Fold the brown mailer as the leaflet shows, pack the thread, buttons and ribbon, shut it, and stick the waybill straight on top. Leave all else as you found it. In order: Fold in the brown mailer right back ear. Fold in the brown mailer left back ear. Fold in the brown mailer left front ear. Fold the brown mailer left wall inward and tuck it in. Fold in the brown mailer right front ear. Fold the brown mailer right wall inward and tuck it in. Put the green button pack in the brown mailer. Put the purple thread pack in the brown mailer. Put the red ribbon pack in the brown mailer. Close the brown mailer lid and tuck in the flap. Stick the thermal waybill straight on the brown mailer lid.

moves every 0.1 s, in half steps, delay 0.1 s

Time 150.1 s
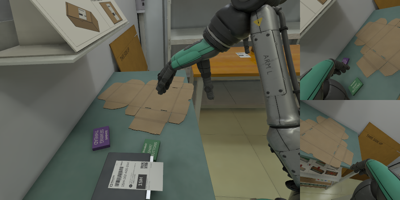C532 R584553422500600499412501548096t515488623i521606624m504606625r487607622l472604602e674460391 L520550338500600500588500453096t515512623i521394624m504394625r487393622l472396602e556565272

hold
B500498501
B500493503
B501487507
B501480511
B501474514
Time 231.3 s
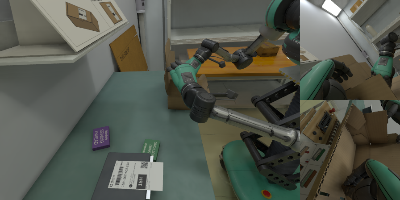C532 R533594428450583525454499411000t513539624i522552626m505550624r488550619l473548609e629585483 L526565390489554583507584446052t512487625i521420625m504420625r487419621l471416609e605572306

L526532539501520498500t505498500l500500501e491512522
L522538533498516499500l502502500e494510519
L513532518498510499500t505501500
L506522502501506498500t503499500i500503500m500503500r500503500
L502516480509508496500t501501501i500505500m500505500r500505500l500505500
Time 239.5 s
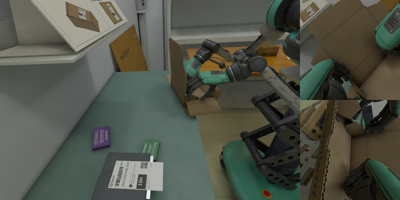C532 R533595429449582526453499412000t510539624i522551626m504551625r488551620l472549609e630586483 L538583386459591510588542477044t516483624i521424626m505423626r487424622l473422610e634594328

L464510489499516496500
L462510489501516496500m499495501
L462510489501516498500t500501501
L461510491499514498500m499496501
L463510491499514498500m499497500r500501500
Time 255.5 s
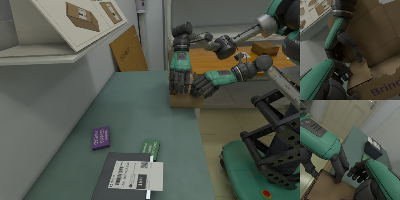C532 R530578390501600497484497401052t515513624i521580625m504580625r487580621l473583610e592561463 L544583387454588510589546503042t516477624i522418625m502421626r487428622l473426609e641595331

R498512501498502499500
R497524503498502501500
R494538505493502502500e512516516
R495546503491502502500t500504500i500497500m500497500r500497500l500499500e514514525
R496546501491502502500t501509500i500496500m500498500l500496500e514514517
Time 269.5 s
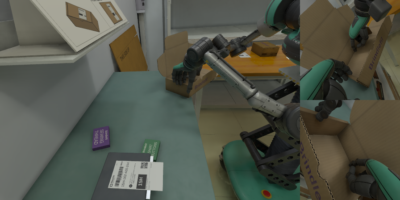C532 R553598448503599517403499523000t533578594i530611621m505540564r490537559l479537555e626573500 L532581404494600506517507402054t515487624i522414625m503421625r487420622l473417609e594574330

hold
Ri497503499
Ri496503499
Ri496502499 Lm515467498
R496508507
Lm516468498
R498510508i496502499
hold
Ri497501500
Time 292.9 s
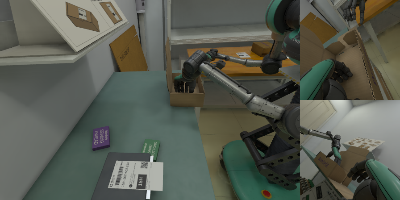C532 R564594464446556437464417457051t515514624i521580625m504580625r487581622l472583609e670592471 L535594404499600500510500400052t515486625i521419626m504419625r487419622l473417609e595575331

R457524481e488502505
R449514487 Lt503503500
R454504495
R465500498502502499500
R479500500 L501516496
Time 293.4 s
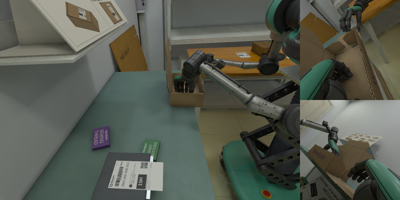C532 R553597461444556439462417459052t515513624i521580625m504580625r487581622l472583609e663593473 L535594404499600500509500400052t515487624i521420625m504420625r487419622l473417609e595575331

hold
hold
hold
R499490498 L501518498m500497501
R497476497500498500500
R488458497501496498500t499501500
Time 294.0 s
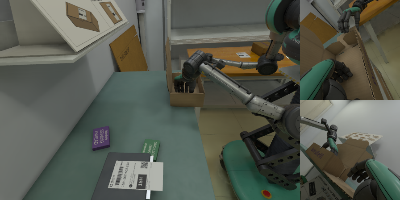C532 R552596461443556440462417459052t515513624i521580625m504580625r487581622l472583609e662592473 L535594404499600500510500400052t515487624i521420625m504420625r487419622l473417609e595575331

R479444494503492497500
R467438492503486497500
R457438492503482497500
R451442484503480497500
R451446475502480499500t500503500
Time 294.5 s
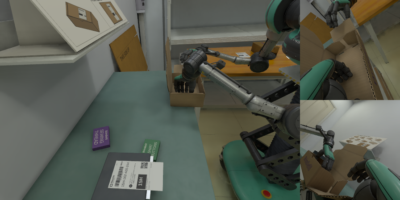C532 R545581459452559435465419452054t514511624i521580625m504580625r487581622l472583609e648589483 L535594405499600500510500400052t515487624i521420625m504420625r487419622l473417609e595575331

R453454468502484499500t501504500
R459460461502486499500
R472468452498490501500t501504500
R484476447493494504500t500504500
R497482445491496504500 Lm499496501
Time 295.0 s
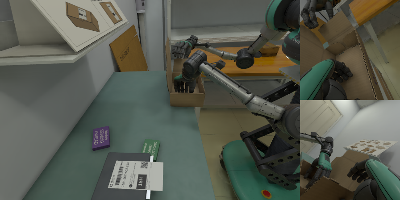C532 R535569448462559429472420448052t515513624i521580625m504580625r487581622l472583609e634586484 L535594405499600500510500400052t515487624i521420625m504420625r487419622l473417609e595575331

R507488446490494505500 Li500501499
R514500446493488504500
R517512449495484503500
R514526452498482499500t502501500 Li500499501
R508536459502482499500 Li500499501
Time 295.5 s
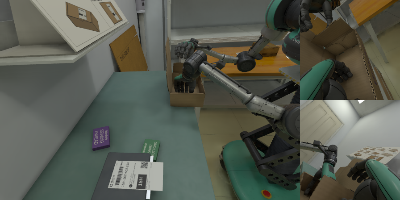C532 R539568434468554422480416450050t512515624i521580625m504580625r487581622l472583609e634588478 L535594405499600500510500400052t515487624i521421625m504420625r487419622l473417609e595575331

R503532474502486499500t505499501
R502522494498492499500t503502500i500497500m500498500r500497500l500498500
R505508520491492502500t501502500i500495500m500495500r500495500l500496500 Lt502502501
R509502542484490504500i500495500r500495500l500496500
R510508551480490505500i500499500m499500500r500496500l500496500
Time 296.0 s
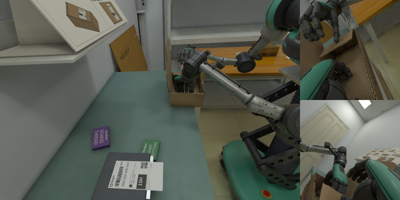C532 R541573431476552418486415450041t515521624i521577626m504578625r487579622l472581609e632588477 L535594404499600500510500400052t515487624i521420625m504419625r487419622l473417609e595575331

R508520552480490505500t500501500i500499500m500501500
R504530543482492503500t500499500 Lm500497501
R501534532487496502500t500494501i500501500r500502500l500502500
R499528516t500488501i500505500m500503500r500506500l500505500
R497518503t500487501l500505500 L501516498i500499500
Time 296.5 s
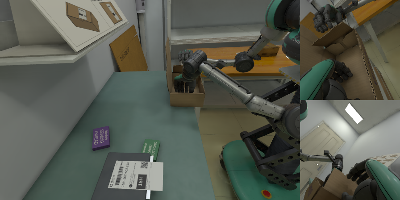C532 R543578443480536409493407465035t515526623i521576626m504577625r487576622l472578609e630588477 L535594404499600500510500400052t515486625i521420625m504419625r487419622l473417609e595575331

R497516495502498499500t499483502
R496516493505498497500t499479502 L501518498
Rt499475502
Rt499471502
Rt499467502 Lt503503500
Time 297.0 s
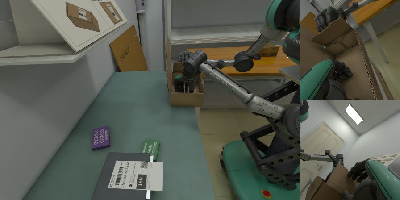C532 R543579443481537409493407464035t515530622i521580626m504580625r487581622l472582609e630587477 L535594404499600500510500400052t515486625i521419625m504419625r487419622l473417609e595575331

Rt500464501
Rt500461500 Lm501497501
Rt500459499
Rt500458498
Rt500457497
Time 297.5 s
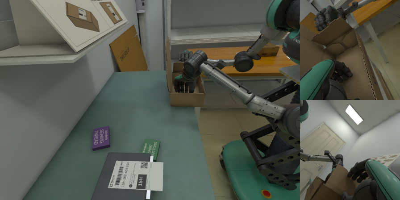C532 R543578444481537409493407464039t516525623i521580626m504580625r487581622l472582609e630587477 L535594404499600500510500400052t515486624i521419625m504419625r487419622l473417609e595575331

R497518495t500458497 Lm500498501
R497516495t501458497i500499500r500499500 Li499500500
R496514493509498496500t500482501i500495500m500495500r500495500l500496500 Lt503503500
R495512488518494495500t500492500
R494508486527490493500t500494500l500496500 Lt503503500
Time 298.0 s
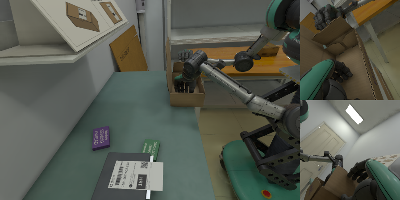C532 R544578444482541411493409460038t515524624i521577626m504578625r487578622l472580609e629587479 L535594404499600500510500400053t515487624i521420625m504419625r487419622l473417609e595576331

R494502484533488493500t500487501
R494500484536488492500t501504499i500491498m500495499
R496500486538488492500t502517495i500486497m500492498 Li501500500
R496500486538490492500t502512497i500490498m500495499
R496496486536490492500t500503500i500499500m500499500
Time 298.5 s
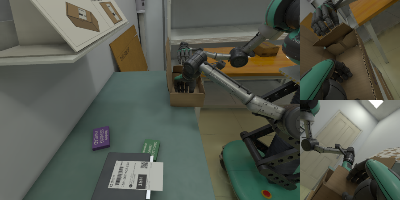C532 R543578441495567426494426433017t516535621i521564623m504570624r487576622l472578609e623580486 L535594404499600501510501400053t515487624i521420625m504419625r487419622l473417609e595576331

R496496486536492492500t499495502i500505501m500502501
R496500486537494494500t499488503i500508501m500505501r500501500l500501500 Lt502502501
R496504486537498494500t499484503i500510502m500507502r500502500l500502500
R498506487537500494500t499489502i500506501m500504501r500498500l500498500
R497508489537500494500t500490501i500506501m500506501r500501500l500501500 Lm499498501
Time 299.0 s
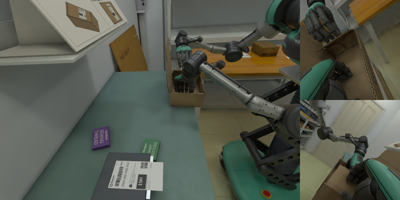C532 R543579438504589454494454411035t515523624i521573625m504573625r487577622l472579609e616574490 L535594404499600500510500400052t515487624i521420625m504419625r487419622l473417609e595575331

R497508489539500495500t500493500i500505500m500507501r500503500l500503500
R497510489539500495500m500508501
R497510489537502494500m500507501 Lt502502500
R496510491535502494500 Li499500500
R496510493531500494500m500504501l501501500
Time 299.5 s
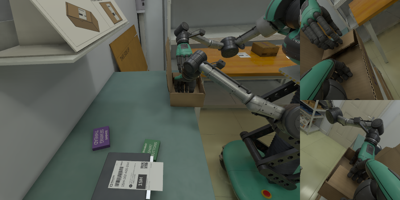C532 R543581437509599488492489401050t515515624i521579625m504580625r487579622l472581610e609567491 L535594404499600500510500400052t515487624i521420625m504419625r487419622l473417609e595575331

R497510497522500496500t500495500i500504500m500507500r500505500l501505500
R499512502511502497500t500499500i500501500m499504500r500501500l500503500
R498514506500502500500t500497500i500503500m499504500r500502500l500502500
R498516506489500501500i500501500
R498518506480500503500
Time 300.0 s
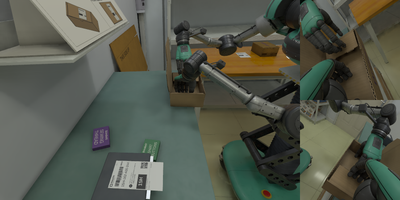C532 R543584437511599499491500400057t515512624i521582625m504586625r487582622l472585610e608567490 L535594404499600500510500400053t515487624i520420625m504419625r487419622l473417609e595575331

R499522504479500502500t500501500i500499500m500502500r500499500l500501500 Li501500500
R498520501483498501500t500506500i500495500m501496500r500495500l500496500
R496516499m501494500l500496500
R497512497499498498500t500501500i501500500m500497500r500499500l500496500
R497510497499500498500t500505500i500498500m500501500r500498499
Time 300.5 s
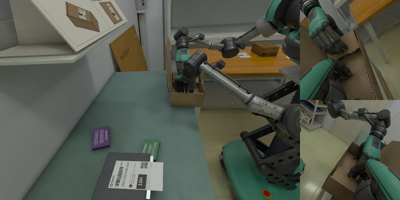C532 R543588437509599486492487401050t515516624i521579625m504583625r487579622l472582610e612570490 L535594404499600500510500400053t515487624i521420625m504419625r487419622l473417609e595575331

Rr500499500
Rt500507500i500495500m500499500r500499500l500497500
Rt500505500i500495500m500497500r500499500l500496500
Rt500504500i500495500
Rt500495500i500499500m500494500l500501500 Lt502501501m499499502
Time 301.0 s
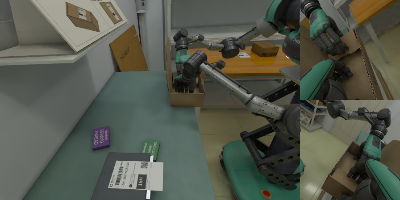C532 R543589437510598485492486401043t515522624i521578625m504582625r488578622l472578610e612570490 L535594404499600500510500400053t515487624i521420625m504419625r487419622l473417609e595575331

Rt500493500
Rt500493500
Rt500498500m500496500
R498504501502500499500t500503500m500499500r500497500l500498500 Lm499498501
R498506499507498498500t500506500i500497500m500498500r500495500l500496500
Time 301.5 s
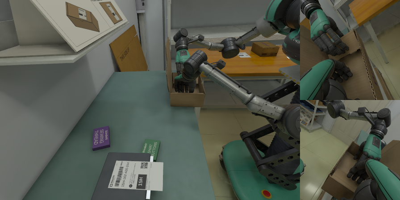C532 R543589437510598485492486401048t515516624i521578625m504580626r488578622l472579610e612570490 L535594405499600501509501400052t515487625i521420625m504420626r487419622l473417609e595575331

R498508499514498496500t500508499i500496499m500498499r500496500 Lt502501500m499498500
R497512497519500493500t500507499i500495499m500497499r500499500l500497500
R497516497523500492500i500495499m500497499r500499500l500497500 Lm500498500
R496514499523498492500t500503500
R496514501519498491500m500498500
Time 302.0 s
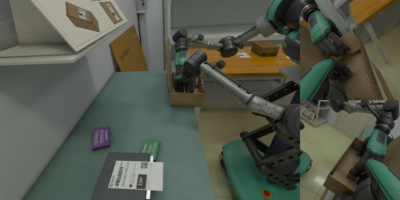C532 R543591437515599501493502400036t515524624i521573624m504576625r488574622l472574610e607567488 L535594404499600500510500400052t515487625i521420625m504419625r487419622l473417609e595575331

R497512503518498489500t500503500i499498501r500499500l500498500 Li499500500m500499501
R497510503515500490500t500503499i499497500m500498500
R497508503512500493500t500503499i500496500m500498500l500498500 Lt502502500
R498508506511502499500r500499500l500498500
R500504506506504508500m500498500
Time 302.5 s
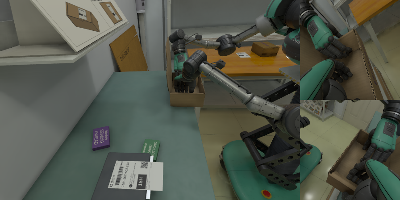C532 R543593438523596515494517402029t515528623i521571625m504573624r488573622l472571610e603565486 L535594404499600500510500400052t515487624i521420625m504419625r487419622l473417609e595575331

R500500506503506518500t500501500i500497500
R502498507502508523500r500499500
R502498507502508523500
R500498506503506520500t500501500l500499500
R498500506502504513500m500498500
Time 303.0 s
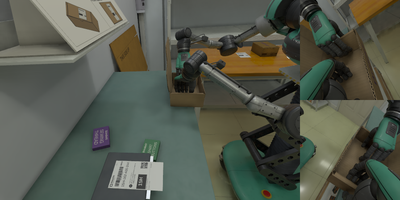C532 R543593439507598517485518403029t515529623i522572625m504573625r488572622l472570610e610567492 L535594404499600500510500400052t515487624i521420625m504419625r487419622l473417609e595575331

R498500506500502506500 Li501500500
Lm500500501
R497502503
hold
Rr500499500 Lm499500501
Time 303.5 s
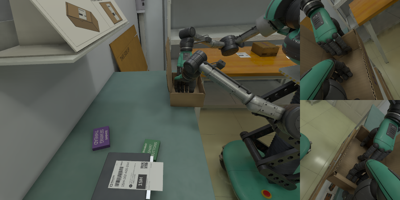C532 R543593439503598517484517403028t516529623i522572625m504573625r488571622l472569610e611568493 L535594404499600500510501400053t515487624i522420625m504419625r487419622l473417609e595575331

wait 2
R497500503496500501500
R496500505493500502500r500499500
R496500505489500503500t500501500i499495499m500498500l501499500
R496498505487502502500
R499500504489502501500t500501500r500499500 Lt502501500
